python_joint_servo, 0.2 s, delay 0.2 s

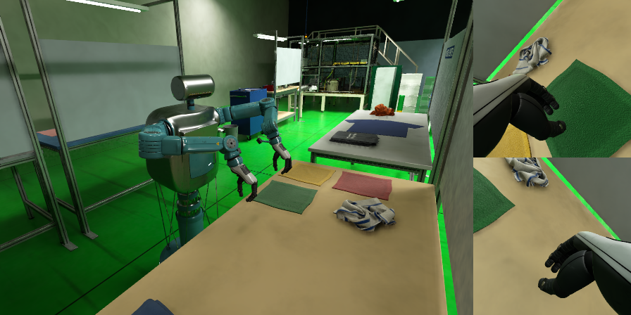R joints 111 46 -104 107 70 -70 67, 545 -204 933, -18 0 -98, 98 -3 -18, 23, tips 15 28 124, 21 65 126, 4 66 125. L joints 114 31 -108 100 73 -67 73, 553 115 931, -17 0 -98, -98 3 17, 23, tips 15 -28 124, 21 -66 125, 4 -66 125. Torso joints 247. Base. Camera 1035 -989 1435, -52 78 -34, 84 55 -3
right.servo_j([1.939, 0.807, -1.821, 1.863, 1.226, -1.221, 1.172])
right.gripper.move(0.023)
right.move_thumb(0.015, 0.028, 0.124)
right.move_index(0.021, 0.065, 0.126)
right.move_middle(0.004, 0.066, 0.125)
left.servo_j([1.984, 0.535, -1.890, 1.753, 1.276, -1.171, 1.278])
left.gripper.move(0.023)
left.move_thumb(0.015, -0.028, 0.124)
left.move_index(0.021, -0.066, 0.125)
left.move_middle(0.004, -0.066, 0.125)
torso.move(0.247)
base.move(0.000, 0.000, 0.000)

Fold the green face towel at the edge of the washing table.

right.servo_j([1.939, 0.811, -1.821, 1.864, 1.227, -1.219, 1.170])
right.gripper.move(0.022)
right.move_thumb(0.015, 0.027, 0.124)
right.move_index(0.021, 0.066, 0.125)
right.move_middle(0.004, 0.065, 0.125)
left.servo_j([1.985, 0.531, -1.890, 1.752, 1.276, -1.173, 1.280])
left.move_thumb(0.015, -0.027, 0.124)
base.move(-0.006, 0.026, 0.000)
